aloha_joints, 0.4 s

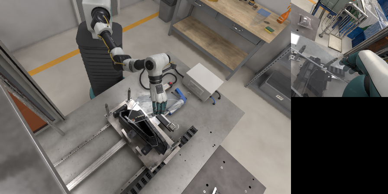R joints 62 63 63 11 -101 24, 343 -767 468, -5 -4 -100, 33 -94 2, 96, tips 15 -13 122, 20 102 125, 4 95 127, -12 95 123, -28 97 106. Torso joints 413. Base. Camera 173 -1138 1182, 13 49 -86, 99 -7 11
[1.077, 1.094, 1.095, 0.189, -1.762, 0.420, 1.00, 0.015, -0.013, 0.122, 0.020, 0.102, 0.125, 0.004, 0.095, 0.127, -0.012, 0.095, 0.123, -0.028, 0.097, 0.106, 0.413, 0.000, 0.000, 0.000]

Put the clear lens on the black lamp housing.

[0.915, 1.128, 1.128, 0.178, -1.798, 0.741, 0.85, 0.013, 0.017, 0.127, 0.021, 0.090, 0.129, 0.004, 0.085, 0.126, -0.012, 0.090, 0.123, -0.028, 0.095, 0.107, 0.413, 0.000, 0.000, 0.000]
